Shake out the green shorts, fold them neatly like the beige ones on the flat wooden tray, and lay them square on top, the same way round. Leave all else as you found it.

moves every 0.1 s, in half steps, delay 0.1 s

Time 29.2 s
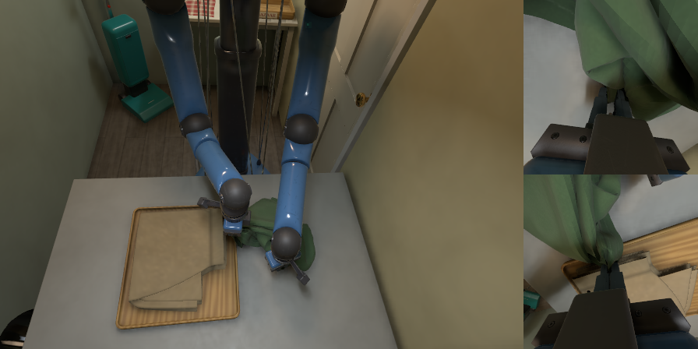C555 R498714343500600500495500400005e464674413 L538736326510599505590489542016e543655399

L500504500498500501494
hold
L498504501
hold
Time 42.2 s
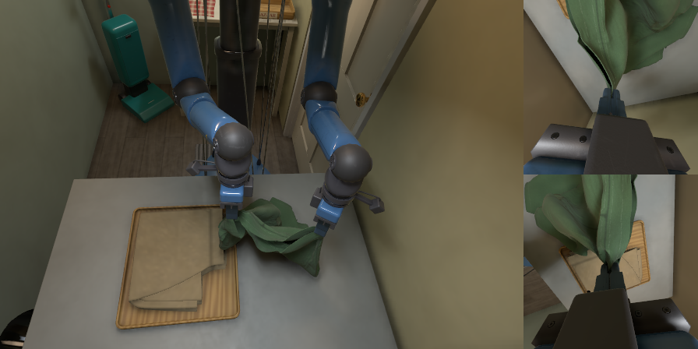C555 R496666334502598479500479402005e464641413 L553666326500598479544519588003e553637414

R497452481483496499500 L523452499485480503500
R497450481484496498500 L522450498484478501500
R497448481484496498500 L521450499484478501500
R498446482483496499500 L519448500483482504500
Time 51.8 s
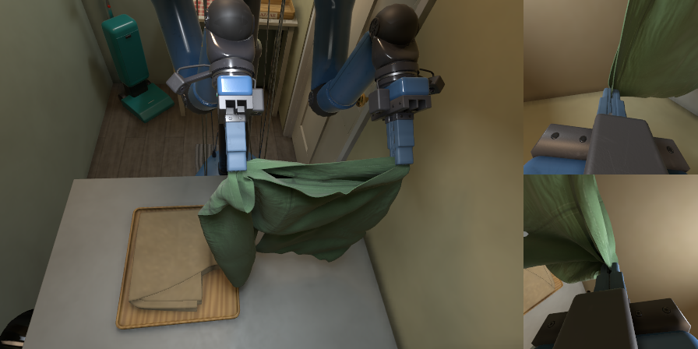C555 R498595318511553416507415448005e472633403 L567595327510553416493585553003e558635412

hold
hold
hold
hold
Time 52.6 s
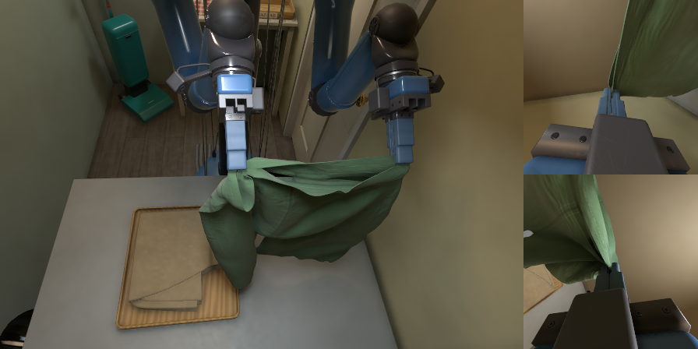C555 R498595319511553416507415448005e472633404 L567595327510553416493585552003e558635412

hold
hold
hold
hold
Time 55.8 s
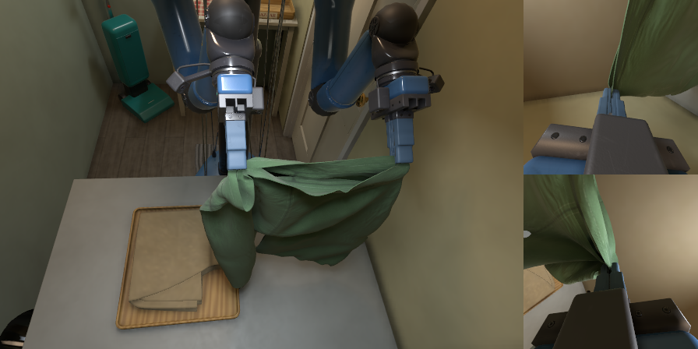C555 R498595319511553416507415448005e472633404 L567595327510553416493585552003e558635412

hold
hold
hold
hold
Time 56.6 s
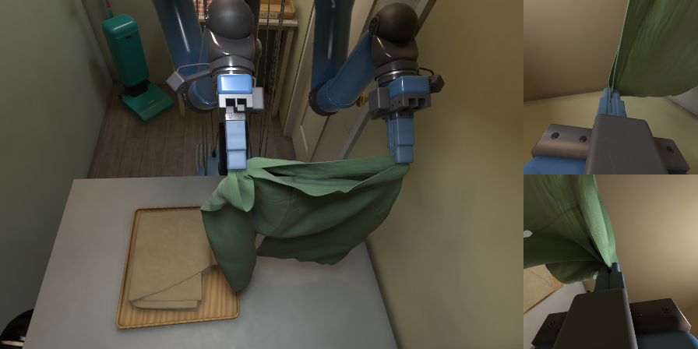C555 R498595319511553416507415448005e472633404 L567595327510553416493585552003e558635412

hold
hold
hold
hold
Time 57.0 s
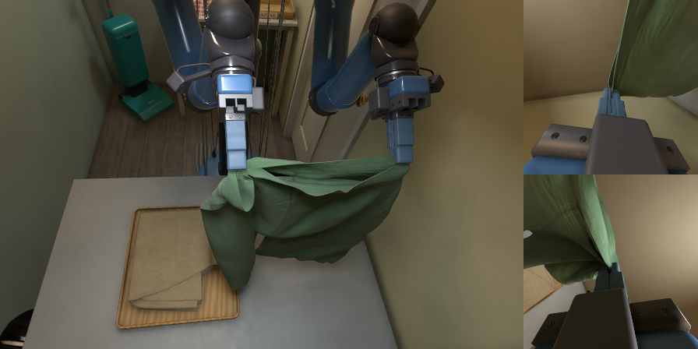C555 R498595319511553416507415448005e472633404 L567595327510553416493585552003e558635412

hold
hold
hold
hold
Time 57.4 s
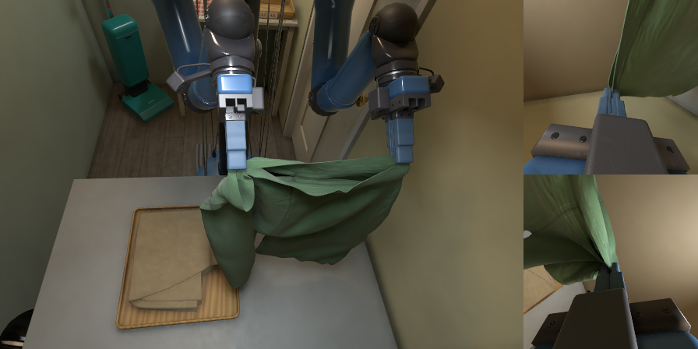C555 R498595319511553416507415448005e472633404 L567595327510553416493585552003e558635412

hold
hold
hold
hold
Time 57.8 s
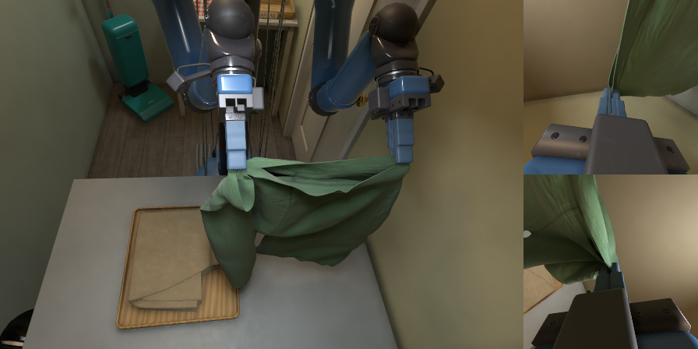C555 R498595319511553416507415448005e472633404 L567595327510553416493585552003e558635412

hold
hold
hold
hold
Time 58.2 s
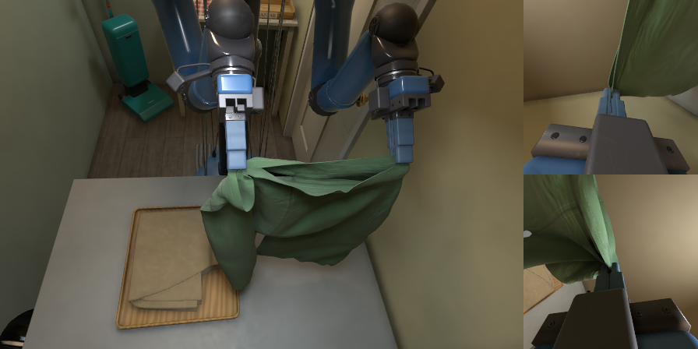C555 R498595319511553416507415448005e472633404 L567595327510553416493585552003e558635412

hold
hold
hold
hold
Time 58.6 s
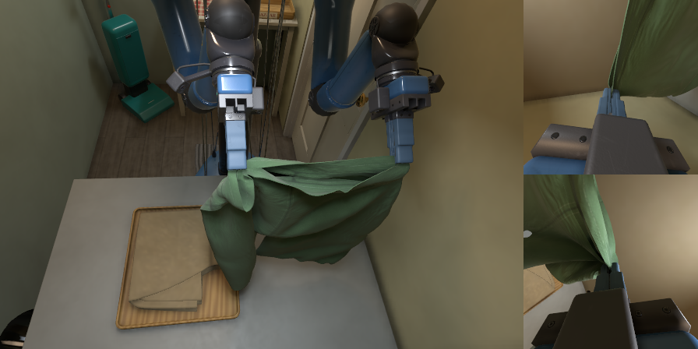C555 R498595319511553416507415448005e472633404 L567595327510553416493585552003e558635412

hold
hold
B496500500
B488500500
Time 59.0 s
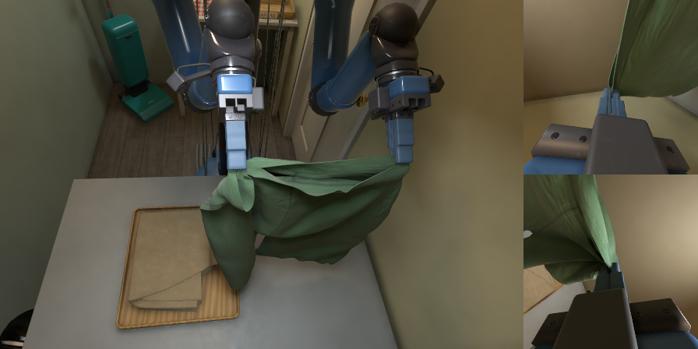C555 R498595319511553416507415448005e472633404 L567595327510553416493585553003e558635413

B477500500
B465500500
B455500500
B447500500
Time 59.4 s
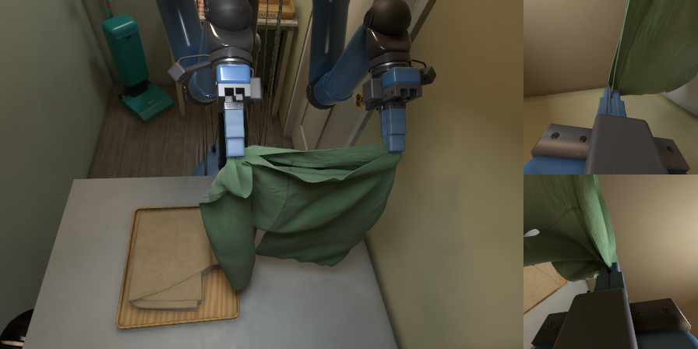C555 R496596332511553416507415447005e470633418 L566596340510553416493585553003e556635427

B442500499
B438500499
B436500500
B437500500
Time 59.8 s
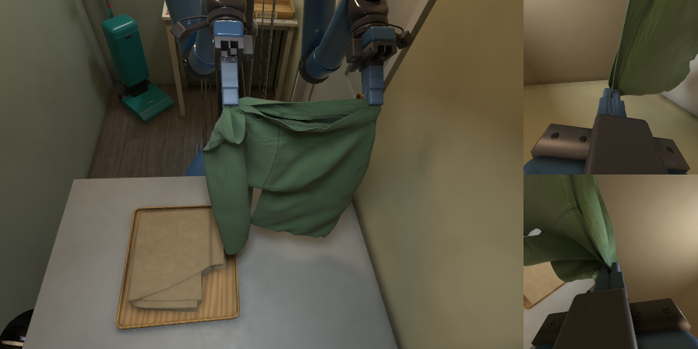C555 R493595357511553416507415448005e468633438 L563595365510553416493585552003e553635447

B439500500
B444500499
B450500500
B458500500
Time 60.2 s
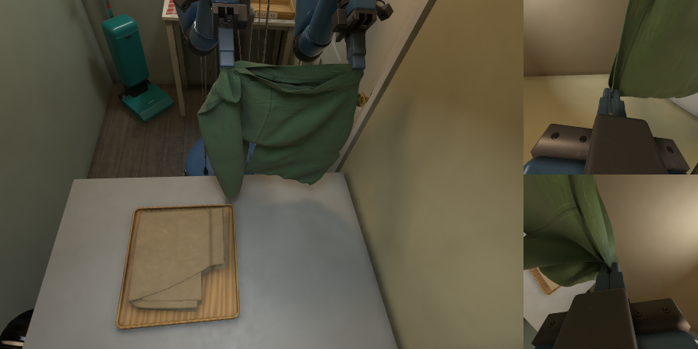C555 R490595384510553416507415448005e465633465 L559595392510553416493585552003e550635474

B468500500
B479500499
B490500500
hold
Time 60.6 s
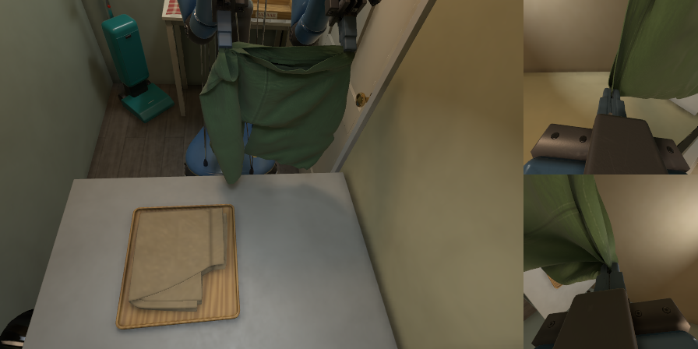C555 R488595397510552415507415448005e463633480 L557594405510553415493585552003e548635489

hold
hold
hold
hold
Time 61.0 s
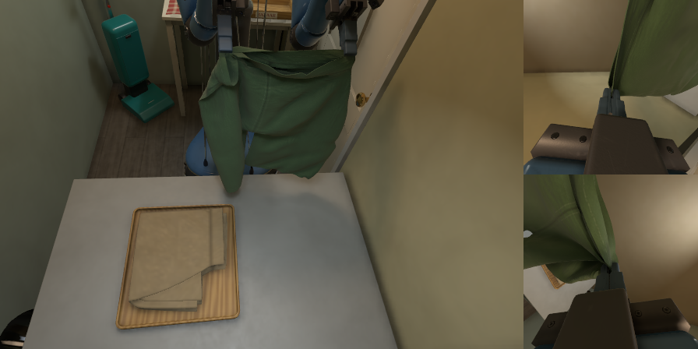C555 R488596394510553416507415447005e463633480 L558596402510553416493585553003e548635489

B500500500
hold
hold
hold
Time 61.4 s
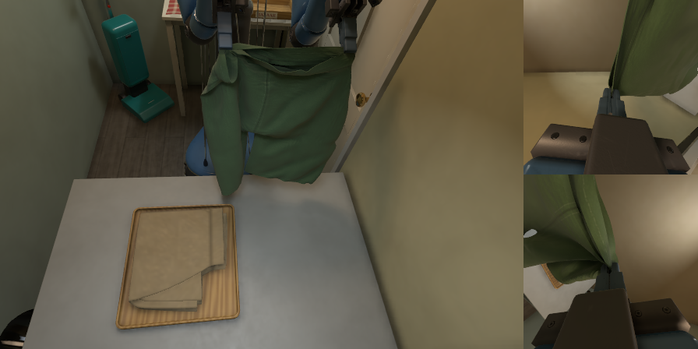C555 R488595396511553416507415448005e463633480 L558595404510553416493585552003e548635489

hold
R496500517 L496500517
R492500536 L492500536
R488504548 L491504549
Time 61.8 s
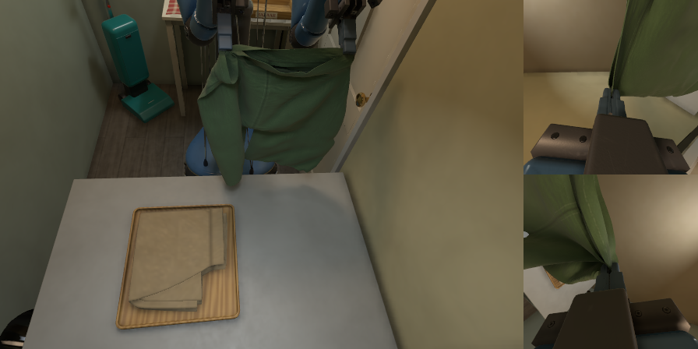C555 R488596397511553416507415448005e463634481 L557596405510553416493585553003e548636489

R485510555 L489512557
R486522559 L487524561
R485534562 L486534564
R484548560504502500500 L488548563504500500500
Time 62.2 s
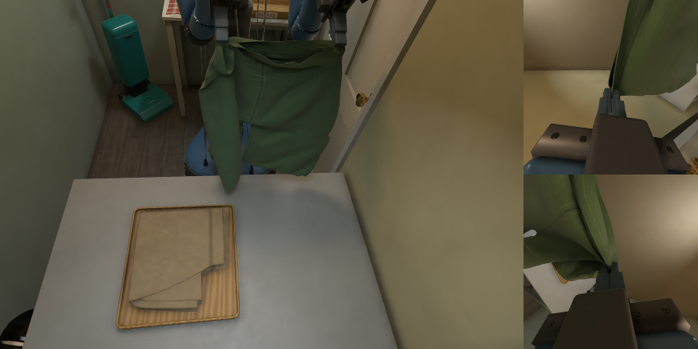C555 R485601411511553416507415448005e459641491 L554600419510553416493585552003e546643501

R486560556507502500500 L490562559507500500500
R490572547511500502500 L493574548512500500500
R493580538514500503500 L495580537514498500500
R494584528516500502500 L497586528516498502500
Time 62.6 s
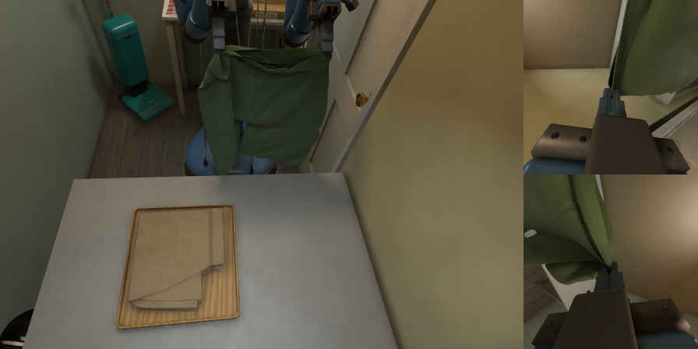C555 R483613420510558419507418443005e454646502 L552613429510558419493581558003e545648514

R494586520514500500500 L498588523514500503500
R495588518513500501500 L499588517513500501500
R495588515514500503500 L500588514514500500500
R497588509517500504500 L499588510517500501500
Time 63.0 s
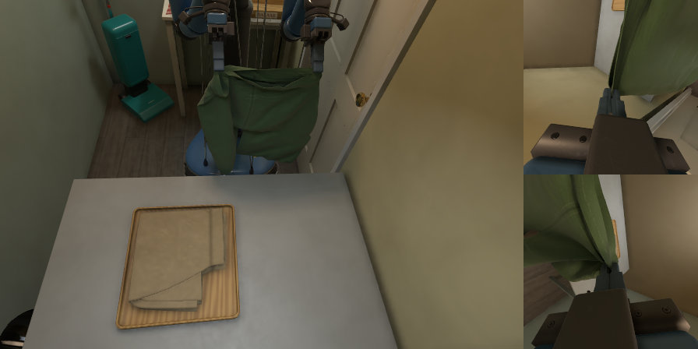C555 R482635425509567426508426434005e445651516 L552635434508567426492574567003e543652533

R497588507521502503500 L500588507520500501500
R498590504525502503500 L500590504524500501500
R497590499528500503500 L501592502527498501500
R497590499528500503500 L500592500528498503500
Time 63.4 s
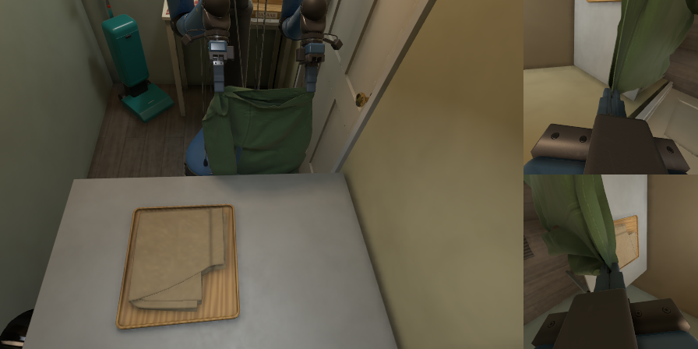C555 R482652426508577437509436423005e443652519 L551652435507577437491564577003e543653537

R496590500527500504500 L501590502528500503500
R496590500527500504500 L501590502528500503500
R497588499528500503500 L502588499527500501500
R499584498528502503500 L502586499528500503500
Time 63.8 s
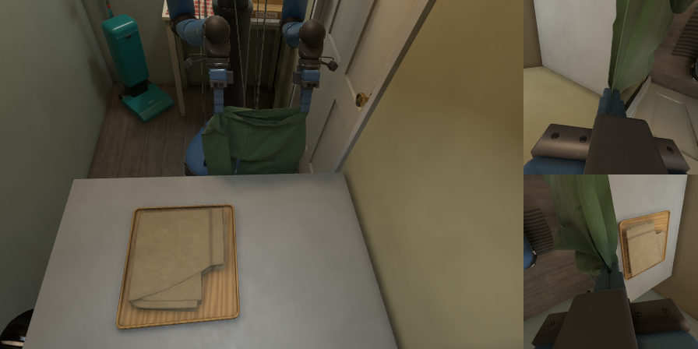C555 R481672426506589454511453412005e442652518 L551671434505589454489546588003e543652535

R498582497529502505500 L502584499528500503500
R498580494529500505500 L502580496528500503500
R498576494528500503500 L503576493528500503500
R500574488525500503500 L504574488527500501500
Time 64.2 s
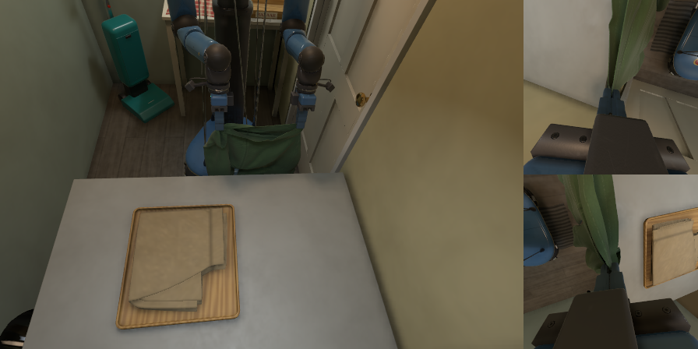C555 R481689425503596474512473404005e445650511 L551689433502596474488527596003e544652528

R499572484524500504500 L505572485524500501500
R500562481524500504500 L505562482523500502500
R500550478521500503500 L504550481520500501500
R500534481518500502500 L504536481517500501500
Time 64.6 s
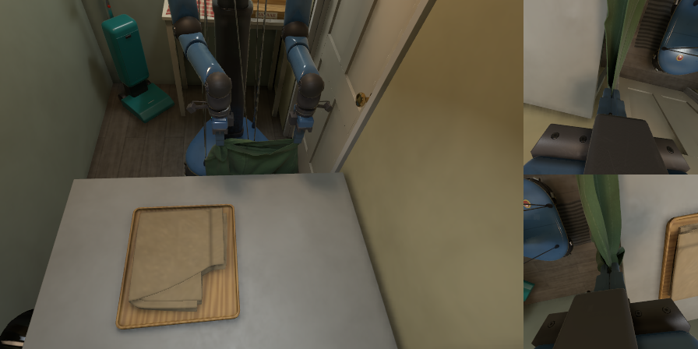C555 R482705421501600493512493401005e450646498 L552705429500600493488507599003e545648513

R500520486513500501500 L505522485514500500500
R497508492507500500500 L503508493
hold
hold
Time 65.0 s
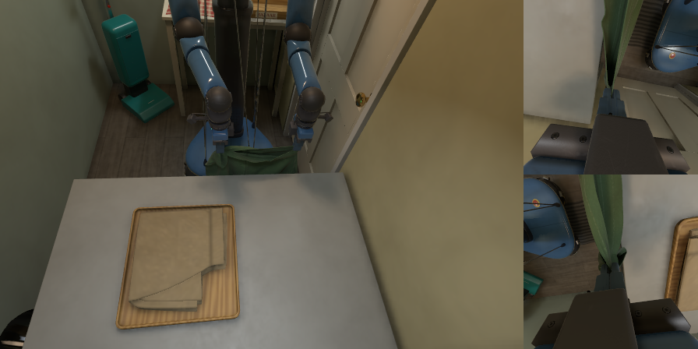C555 R482708418501600499512499401005e451644493 L552708427500600499488501599003e546646507

hold
hold
hold
hold
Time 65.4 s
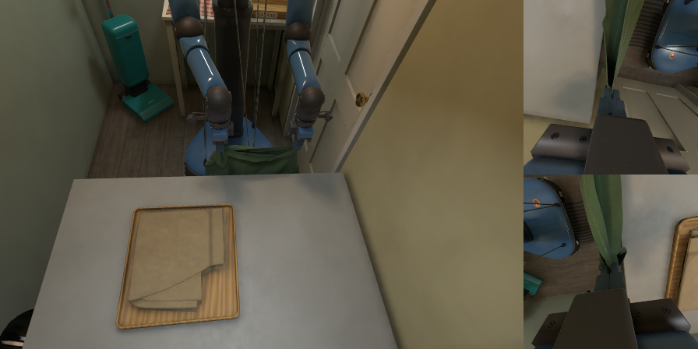C555 R482708419501600499512499401005e451644493 L552708427500600499488501599003e546646507

hold
hold
R498498501
hold
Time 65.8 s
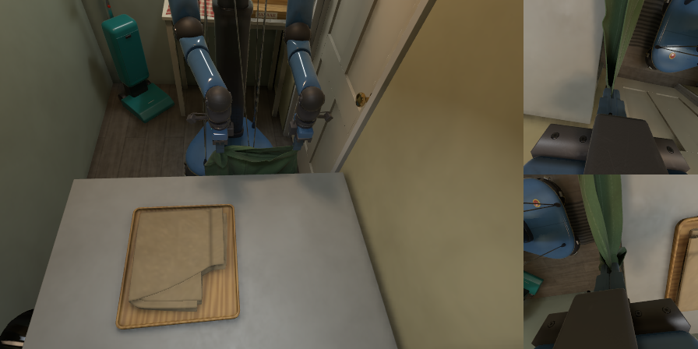C555 R482708419501600499512499401005e451644493 L552708427500600499488501599003e546646507

hold
hold
hold
hold
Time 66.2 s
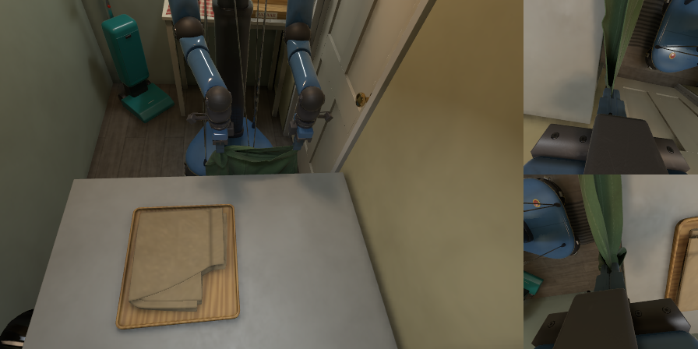C555 R482708419501600499512499401005e451644493 L552708427500600499488501599003e546646507

hold
hold
hold
hold
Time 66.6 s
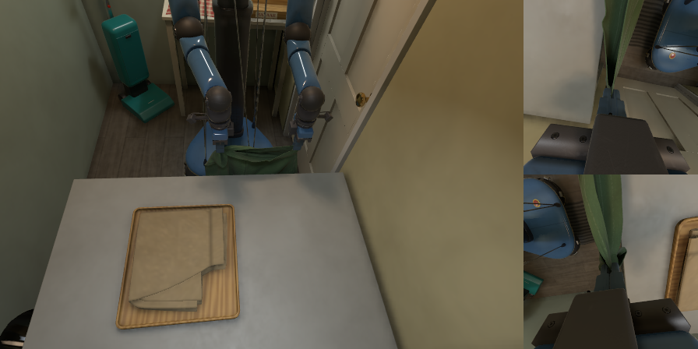C555 R482708419501600499512499401005e451644493 L552708427500600499488501599003e546646507

hold
hold
hold
hold
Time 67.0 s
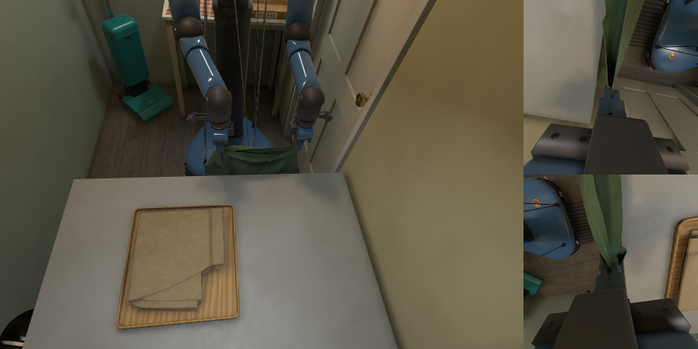C555 R482708419501600499512499401005e451644493 L552708427500600499488501599003e546646507

hold
hold
hold
hold
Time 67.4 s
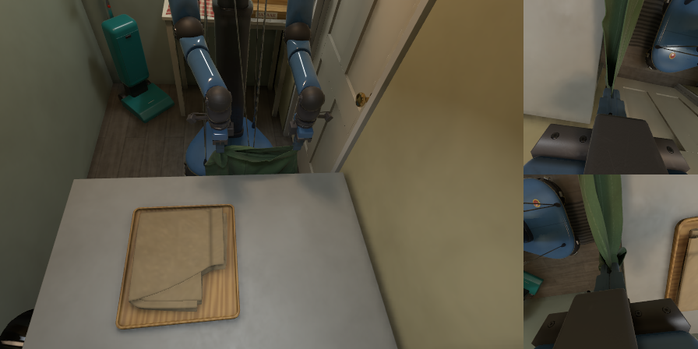C555 R482708419501600499512499401005e451644493 L552708427500600499488501599003e546646507

hold
hold
hold
hold
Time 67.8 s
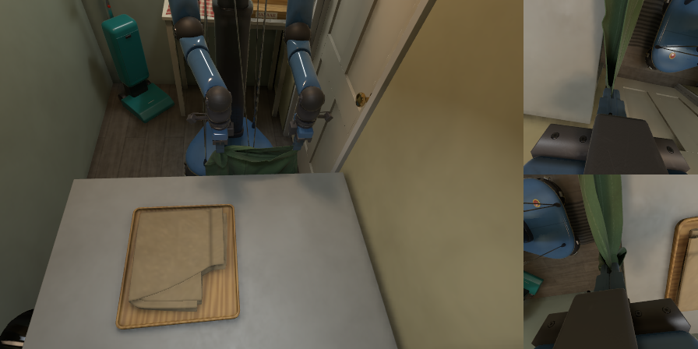C555 R482708419501600499512499401005e451644493 L552708427500600499488501599003e546646507

hold
hold
hold
hold
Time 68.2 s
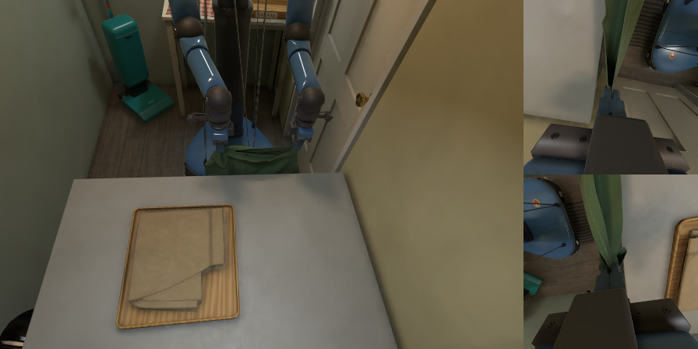C555 R482708419501600499512499401005e451644493 L552708427500600499488501599003e546646507

hold
hold
hold
B502500500
B506500500
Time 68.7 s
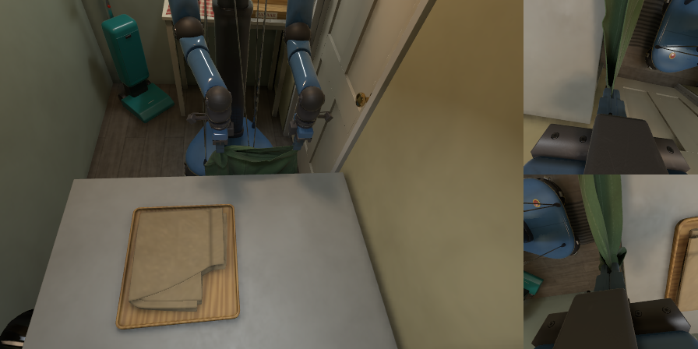C555 R482708419501600499512499401005e451644493 L552708427500600499488501599003e546646507

B510500500
B513500500
B516500500
B519500500
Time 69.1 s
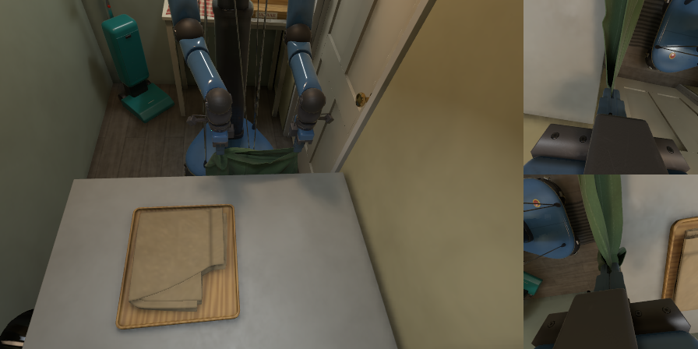C555 R483708415501600499512499401005e452644489 L552708424500600499488501599003e546646504

B522500500
B525500500
B527500500
B529500500
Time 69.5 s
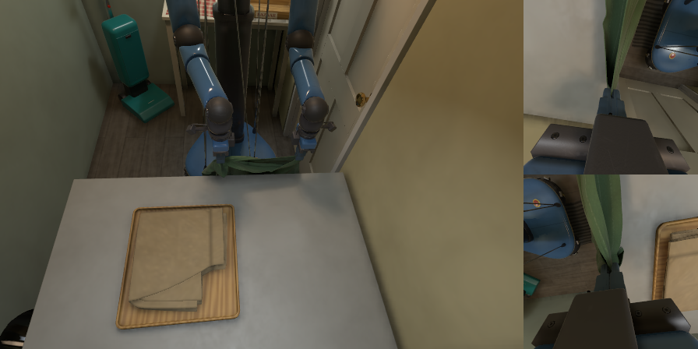C555 R484708406501600499512499401005e453644479 L554708414500600499488501599003e547646494

B531500500
B533500500
B534500500
B535500500
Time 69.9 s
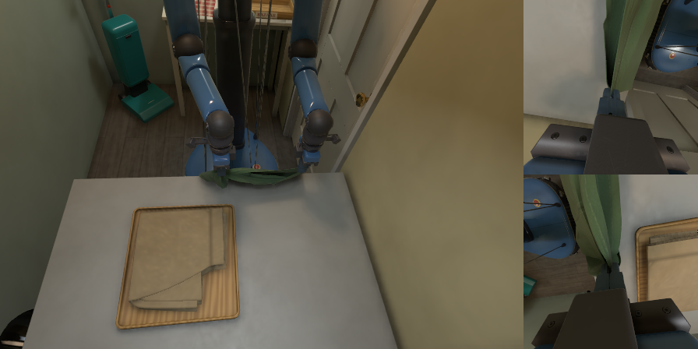C555 R485708392501600499512499401005e454644466 L555708400500600499488501599003e549646480

B535500500
B535500500
B534500500
L503500501 B534500500
